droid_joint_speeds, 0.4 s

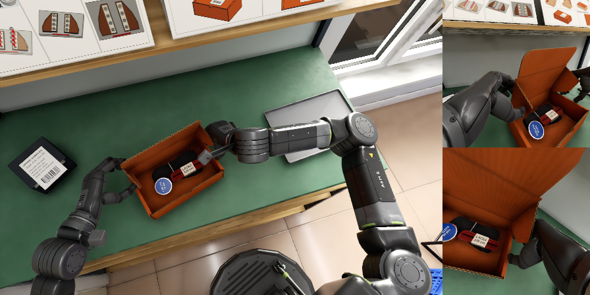R joints 95 37 -68 109 58 -95 80, 547 -113 939, 1 17 -98, 97 -22 -3, 36, tips 15 22 124, 21 74 125, 4 73 125, -13 73 122, -28 75 109. L joints 94 55 -73 99 103 -32 26, 590 116 1008, 8 -73 -68, -89 26 -38, 42, tips 15 -20 124, 21 -79 126, 4 -76 126, -12 -75 122, -27 -77 109. Torso joints 176. Base. Camera 308 65 1652, 29 -26 -92, -61 -79 3

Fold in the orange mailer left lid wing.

[-0.15, 0.17, 0.12, 0.12, -0.01, 0.25, 0.09, 0.52, 0.000, 0.000, 0.000, 0.001, -0.015, 0.002, 0.000, 0.000, 0.000, 0.000, 0.000, 0.000, 0.000, 0.000, 0.000, -0.15, 0.12, 0.02, 0.18, -0.06, 0.23, -0.09, 0.69, -0.003, 0.000, 0.002, 0.001, -0.005, -0.002, 0.000, 0.000, 0.000, 0.000, 0.010, 0.000, 0.000, 0.010, 0.000, 0.000, 0.000, 0.000, 0.000]
